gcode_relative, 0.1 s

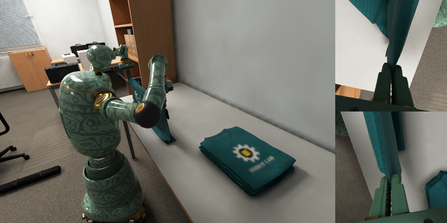R 371 -319 250, 2 0 -100, 100 0 2, 4. L 372 302 255, 2 0 -100, -100 -1 -2, 4. Base. Camera 59 -1014 623, 38 79 -48, 88 -47 -9

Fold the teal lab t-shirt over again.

T1 G91 G1 X-3.3 Y0.1 Z0.1 A0.0 B-0.7 C0.0 S0.2
T2 G91 G1 X-3.8 Y-0.2 Z0.1 A0.0 B-0.6 C0.0 S1.3
